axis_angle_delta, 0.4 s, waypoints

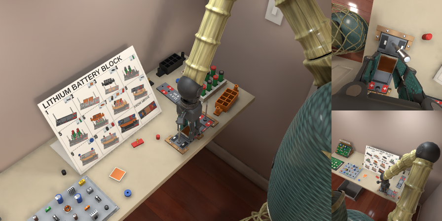R 527 -137 890, -1 -2 -100, 95 -32 0, 45. Camera 238 683 1964, 28 -60 -75, -91 -42 0

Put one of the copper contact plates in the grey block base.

position: -0.1 -0.1 -0.7; rotation: 0.76 -0.17 -0.63 0.1; gripper: 3.5
